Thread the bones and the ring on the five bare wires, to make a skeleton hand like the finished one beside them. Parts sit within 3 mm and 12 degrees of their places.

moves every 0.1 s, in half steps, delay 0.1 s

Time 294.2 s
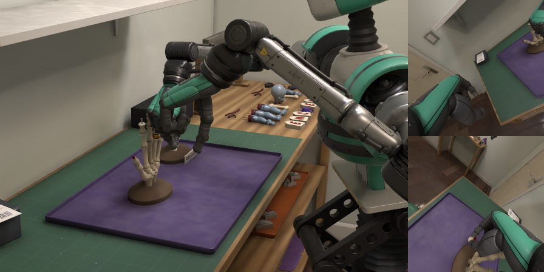C517 R483610599505599512465513407001t515534625i516555626m507545563r490542556l478542551e532575682 L495584499501600500595499470016t515475625i515432625m507456574r490459566l478461560e581573451

R427422514510500495500
R435434513508500496500
R453456512506500498500
R470482510
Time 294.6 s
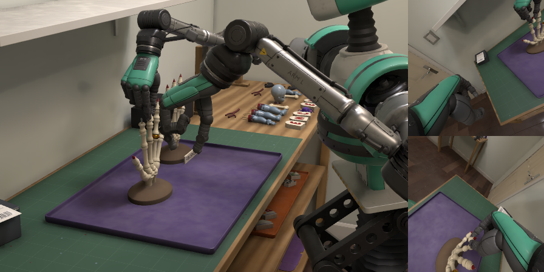C517 R469595601508598518466520408001t515534625i516555626m507545563r490542556l478542551e525569672 L495584499501600500595499470016t515475625i515432625m507456574r490459566l478461560e581573451

R486500507
hold
hold
R500500500
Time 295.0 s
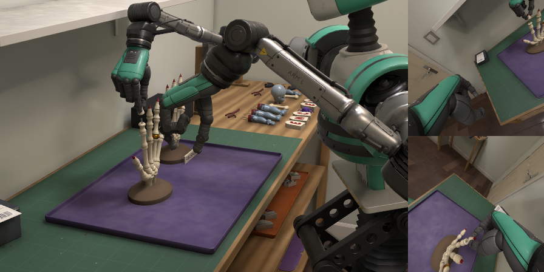C517 R466594602508598519466520408001t515534625i516555626m507545563r490542556l478542551e524569671 L495584499501600500595499470016t515475625i515432625m507456574r490459566l478461560e581573451

hold
R500502500500500502500
R502506500
R502510502500500502500
R502512502
R500510502
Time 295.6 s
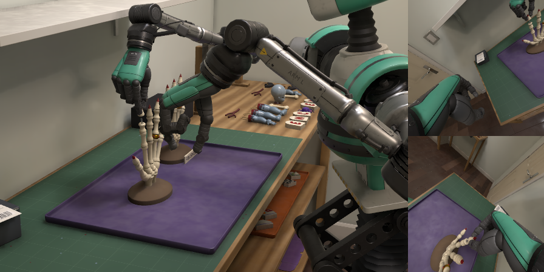C517 R466596603507598519465520408001t515534625i516555626m507545563r490542556l478542551e525569672 L495584499501600500595499470016t515475625i515432625m507456574r490459566l478461560e581573451

R500510502t503511497r500501500
R502510502
R502510502
R502510502e504498506
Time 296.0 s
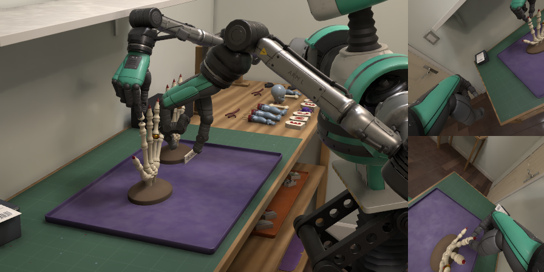C517 R466598603507598519466520408001t516534625i516555626m507545563r490543556l478542551e525571673 L495584499501600500595499470016t515475625i515432625m507456574r490459566l478461560e581573451

R500510502
R500508502
hold
hold
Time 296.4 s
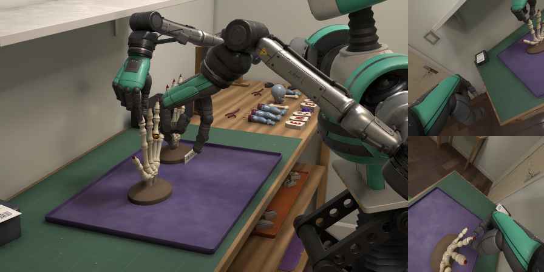C517 R466600603507598519466520408001t516534625i516555626m507545563r490543556l478542551e526570673 L495584499501600500595499470016t515475625i515432625m507456574r490459566l478461560e581573451

hold
Rt500506499i501495499
Rt499500500i500500501
Rt500499500i500501500
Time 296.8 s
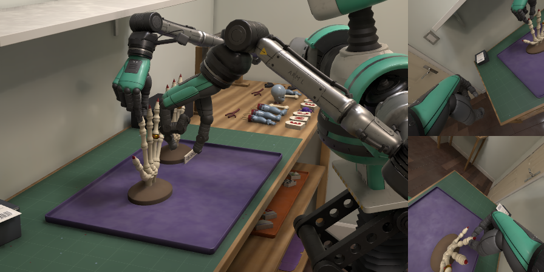C517 R466600603507598519466520408001t516534625i516556627m507545563r490543556l478542551e526570673 L495584499501600500595499470016t515475625i515432625m507456574r490459566l478461560e581573451

Rt500498499i500501499
Rt500498500i499503500
Rt500498500i499504500
Rt500493500i498515499m500499504r500498503l500499503
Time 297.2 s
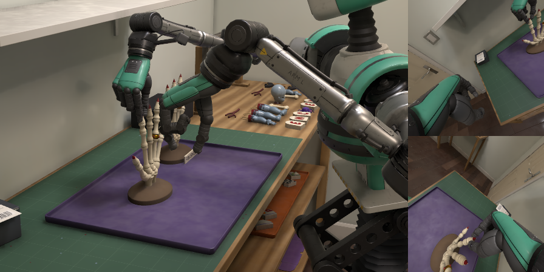C517 R466600603507598519466520408004t516531625i516555626m507545563r490543556l478542551e526570673 L495584499501600500595499470016t515475625i515432625m507456574r490459566l478461560e581573451

Rt499492499i498523498m500498507r500497504
Rt499495499i499518498m500498505r500498506l501498506
Rt499499500i500503499m500498504l500499503
Rm500501505l500500503
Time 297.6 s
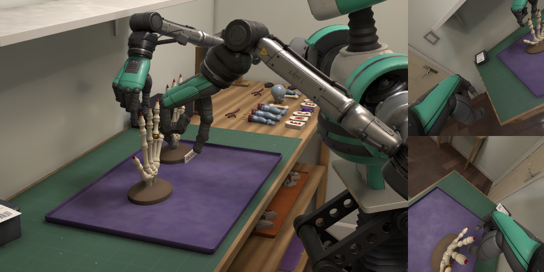C517 R466600603507598519466520408019t515524624i514574625m507542569r490540562l478540556e526570673 L495584499501600500595499470016t515475625i515432625m507456574r490459566l478461560e581573451

Rt500501500i501494500r500500502l500500502
Ri500497500m500500502r500500502
Rm500500502r500500502
R500492498r500500502l501500501
R500478496r500500502
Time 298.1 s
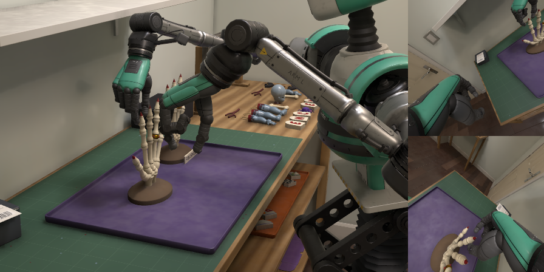C517 R466600603507598519466520408015t515525624i515569625m507543573r490540564l478540558e526570673 L495584499501600500595499470016t515475625i515432625m507456574r490459566l478461560e581573451

R509456489
R529432480l500499501
R551424473
R568426468
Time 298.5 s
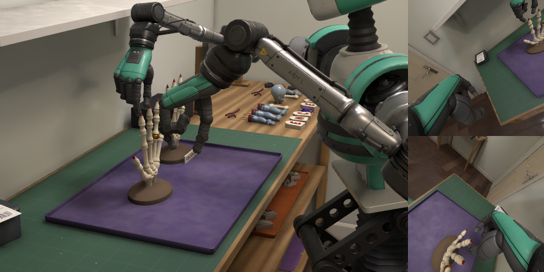C517 R470590601507598519465520408015t515525624i515568625m507543574r490540566l479539559e525566672 L495584499501600500595499470016t515475625i515432625m507456574r490459566l478461560e581573451

R567444473e506472506
R549460481
R528480491
R510490497
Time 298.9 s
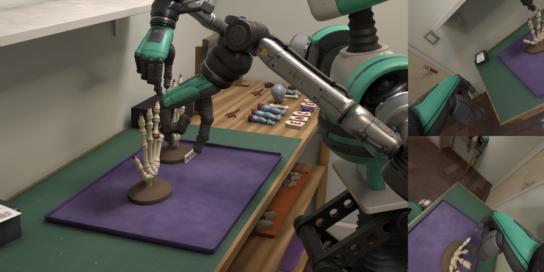C517 R481580596506598519465520408015t515525624i515568625m507543574r490540566l479539560e526562673 L495584499501600500595499470016t515475625i515432625m507456574r490459566l478461560e580574451

hold
hold
hold
hold
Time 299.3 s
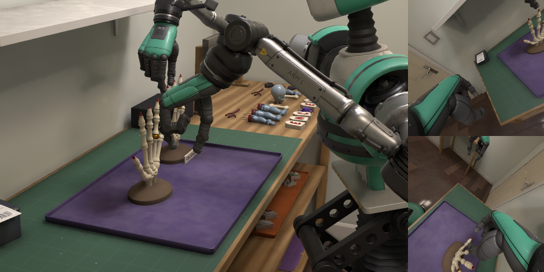C517 R482579596507598519465520408015t515525624i515568625m507543574r490540566l479539560e526562673 L495584499501600500595499470016t515475625i515432625m507456574r490459566l478461560e580574451

hold
hold
hold
hold
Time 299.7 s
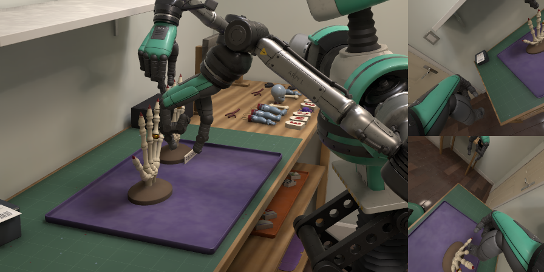C517 R482579596507598519465520408015t515525624i515568625m507543574r490540566l479539560e526562673 L495584499501600500595499470016t515475625i515432625m507456574r490459566l478461560e580574451

hold
hold
hold
hold
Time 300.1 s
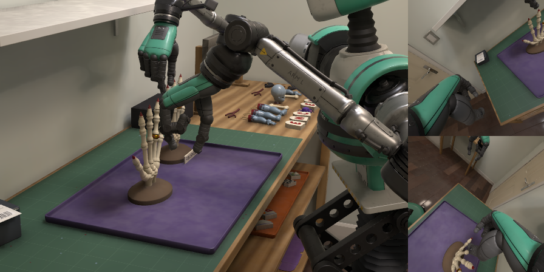C517 R482579596507598519465520408015t515525624i515568625m507543574r490540566l479539560e526562673 L495584499501600500595499470016t515475625i515432625m507456574r490459566l478461560e580574451

done
